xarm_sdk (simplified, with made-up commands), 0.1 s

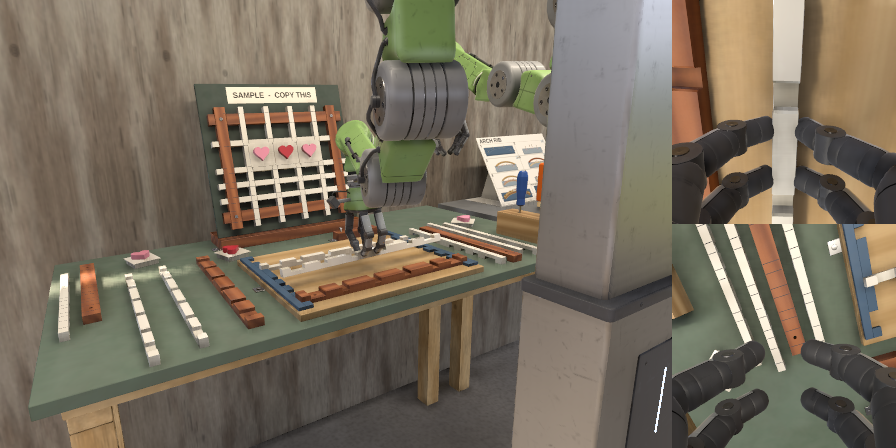R 555 -325 1104, 0 0 -100, 29 96 0, 23, tips 18 -20 146, 18 19 147, -18 19 147, -18 -19 147. L 427 43 904, -13 -2 -99, 99 -1 -13, 10, tips 18 13 145, 18 -13 146, -18 -13 145, -18 13 145. Base. Camera -398 591 1210, 85 -48 -24, -50 -87 -3
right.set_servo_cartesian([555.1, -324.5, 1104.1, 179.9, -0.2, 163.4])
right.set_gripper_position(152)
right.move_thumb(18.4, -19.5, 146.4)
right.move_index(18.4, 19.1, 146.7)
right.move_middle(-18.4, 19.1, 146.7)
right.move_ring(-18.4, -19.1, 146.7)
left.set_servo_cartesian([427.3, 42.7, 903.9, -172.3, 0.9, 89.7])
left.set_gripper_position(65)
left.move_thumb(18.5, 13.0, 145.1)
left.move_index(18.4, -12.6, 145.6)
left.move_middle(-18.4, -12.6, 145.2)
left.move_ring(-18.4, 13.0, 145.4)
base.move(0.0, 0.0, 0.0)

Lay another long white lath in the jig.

right.set_servo_cartesian([555.0, -324.2, 1104.2, 179.9, -0.2, 163.4])
right.set_gripper_position(155)
right.move_thumb(18.4, -20.1, 146.5)
right.move_index(18.4, 19.4, 146.8)
right.move_middle(-18.4, 19.4, 146.8)
right.move_ring(-18.4, -19.4, 146.8)
left.set_servo_cartesian([426.6, 41.4, 902.2, -172.2, 1.5, 90.0])
left.set_gripper_position(0)
left.move_thumb(18.5, -7.7, 134.4)
left.move_index(18.4, 18.4, 127.6)
left.move_middle(-18.4, 18.4, 127.2)
left.move_ring(-18.4, -17.9, 127.4)
base.move(0.1, -0.1, 0.0)
